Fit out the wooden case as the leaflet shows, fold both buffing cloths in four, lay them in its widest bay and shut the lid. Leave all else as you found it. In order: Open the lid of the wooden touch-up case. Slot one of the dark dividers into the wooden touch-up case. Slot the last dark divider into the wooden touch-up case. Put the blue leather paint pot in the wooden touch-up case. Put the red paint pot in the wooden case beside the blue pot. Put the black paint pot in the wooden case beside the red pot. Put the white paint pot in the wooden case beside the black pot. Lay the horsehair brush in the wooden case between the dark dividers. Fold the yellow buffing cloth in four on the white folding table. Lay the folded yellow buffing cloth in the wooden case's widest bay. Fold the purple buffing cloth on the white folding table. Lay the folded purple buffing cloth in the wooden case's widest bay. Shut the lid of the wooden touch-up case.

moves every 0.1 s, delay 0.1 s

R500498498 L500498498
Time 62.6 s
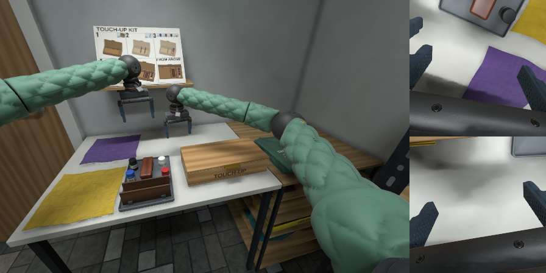C528 R466604440500600500409500458110e579564383 L426574420500600500409500458110e369534307 E475528

E490500
E465500
L499499498 E431500
E400501
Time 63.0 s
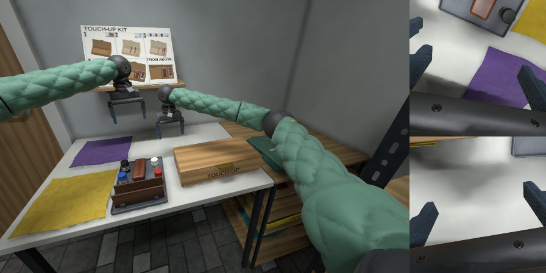C528 R441604434500600500415500447110e559564392 L403574410500600500415500447110e360534291 E468528

E380501
E376501
E390501
E419501
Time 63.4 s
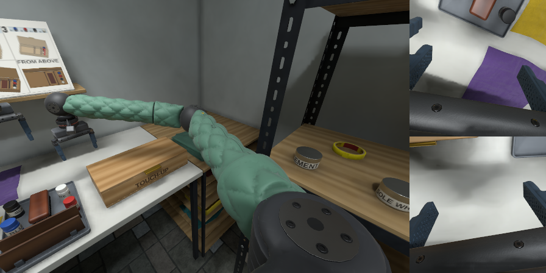C528 R346604378500600500451500413110e471564399 L325574339500600500452500413110e345534214 E439528

hold
hold
hold
hold
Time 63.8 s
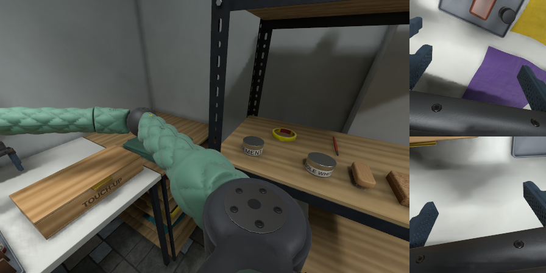C528 R324604352500600500466500406110e444564392 L309574310500600500466500406110e348534190 E430528

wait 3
E504500
E518502
E541504
E568507
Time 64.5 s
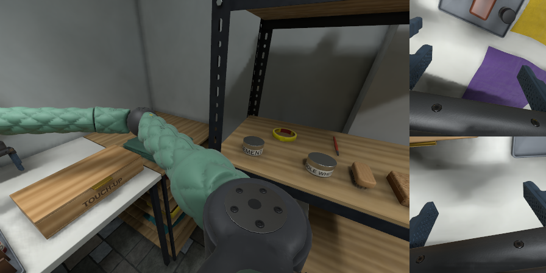C528 R326604355500600500464500407110e446564393 L311574313500600500464500407110e348534192 E431528

E595510
E619513
E641516
E658518
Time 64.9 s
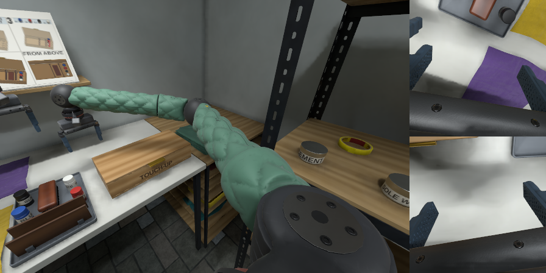C531 R396603416500600500429500430110e521563400 L365573384500600500429500430110e348533259 E456531

E669519
E674520
E676520
E672519
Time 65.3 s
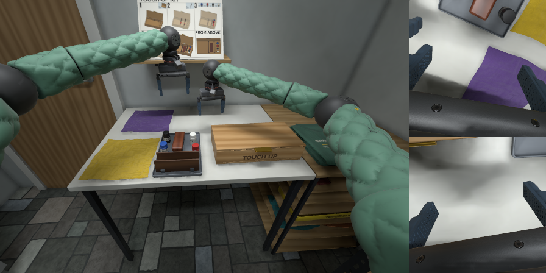C536 R550601438500600500400500495110e633561343 L506571435500600500400500495110e410531352 E497536

E661518
E645516
E624514
E599511
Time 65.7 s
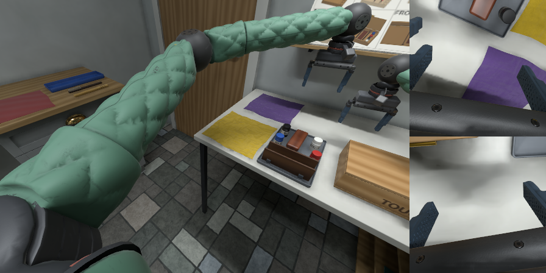C540 R665599370500600500416500554110e678559245 L627569393500600500416500554110e501529381 E533539

E572508
E543505
hold
hold
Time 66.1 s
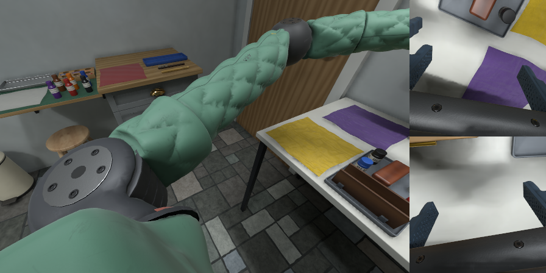C542 R707598300500600500441500581110e673558179 L680568336500600500441500581110e558528371 E554542

hold
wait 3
E499500
E488499
E466496
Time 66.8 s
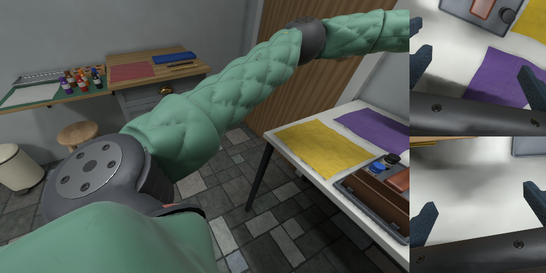C542 R708598298500600500442500582110e672558177 L681568334500600500442500582110e560528370 E555542

E436493
E405489
E377486
E357484
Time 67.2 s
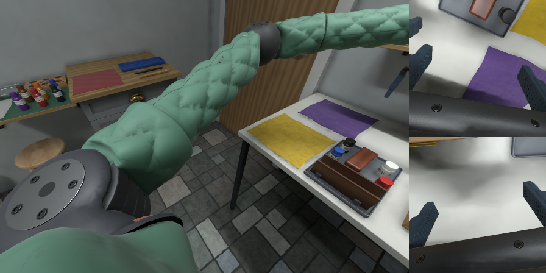C541 R687599341500600500426500567110e679559215 L653568370500600500426500567110e527529379 E542541

E344483
E338482
E341482
E354484
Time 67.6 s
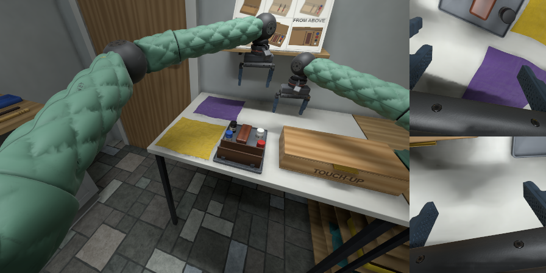C537 R562601435500600500400500500110e640561336 L517570434500600500400500500110e417531357 E500536

E373486
E400489
E433493
hold
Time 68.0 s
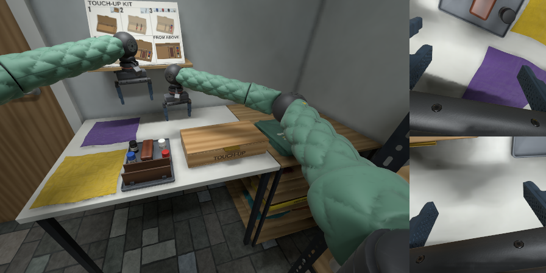C533 R447602436500600500414500450110e564562390 L409572413500600500414500449110e362532296 E470533

hold
hold
hold
hold
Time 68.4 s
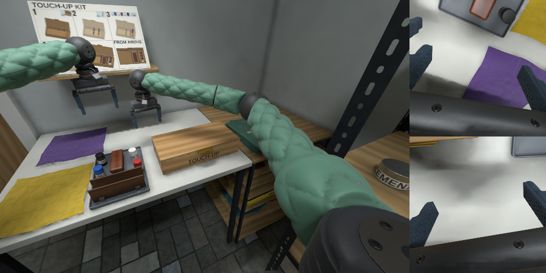C533 R429602431500600500418500442110e550562395 L393572404500600500418500442110e356532283 E465532

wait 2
B501502500
B502508500
B505518500
B508528500
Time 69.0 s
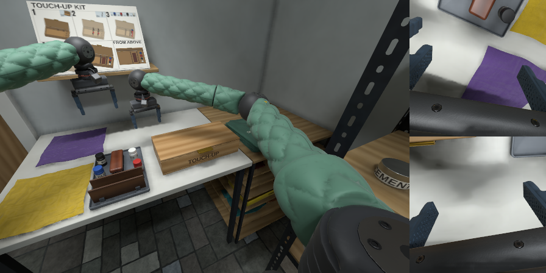C533 R429603431500600500418500442110e549562395 L393572404500600500418500442110e355532283 E465532

B510537500
B513546500
B515553500
B516558501
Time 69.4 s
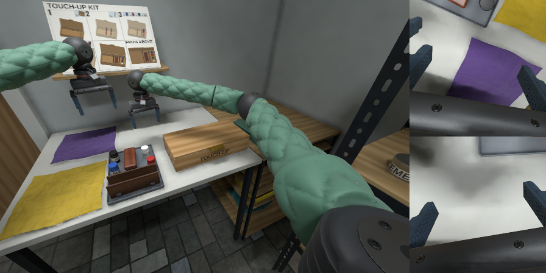C533 R428602430500600500418500442110e546562394 L392572404500600500418500442110e352532282 E465532

B517563501
B518564501
B518566501
B518566501
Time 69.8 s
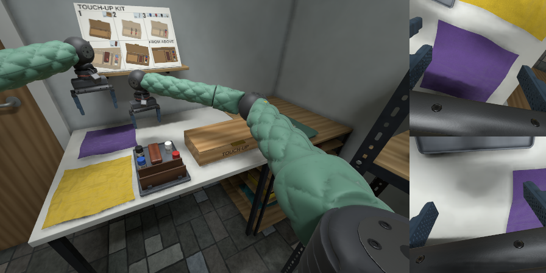C533 R429602431500600500418500442110e550562395 L393572404500600500418500442110e356532283 E465532

B517562501
B516558501
B514553501
B512544501
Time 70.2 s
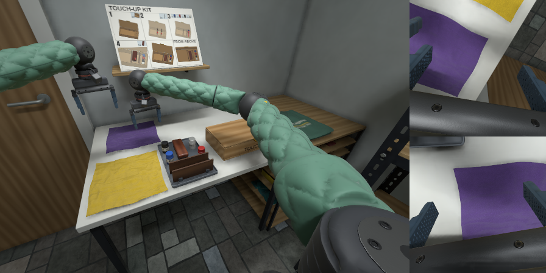C533 R429602431500600500418500442110e551563395 L394572404500600500418500442110e357532284 E465532

R501498499 B510537501
B508529500
B505518500
B502508500
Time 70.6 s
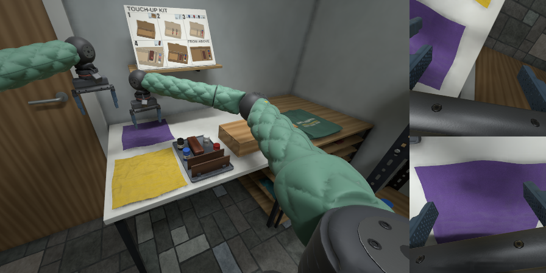C533 R430602431500600500418500442110e551562395 L394572405500600500418500442110e357532284 E465532

hold
hold
hold
hold
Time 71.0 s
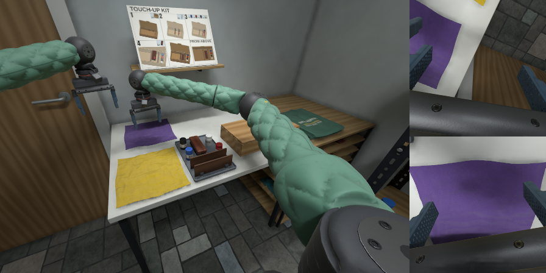C533 R429602431500600500418500442110e550562395 L394572404500600500418500442110e356532283 E465532

L497499498
hold
hold
hold
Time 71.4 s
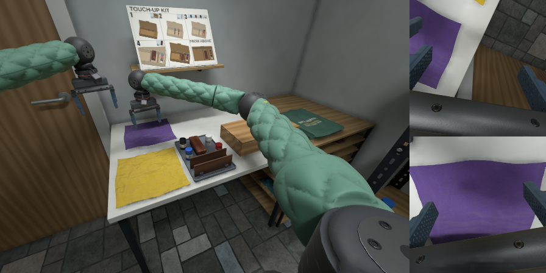C533 R429603431500600500418500442110e550562395 L393572404500600500418500442110e356532283 E465532

R511497497501500500500 L500498498
R523495496501501501500
R536494495502501502500
R545493494503501502500
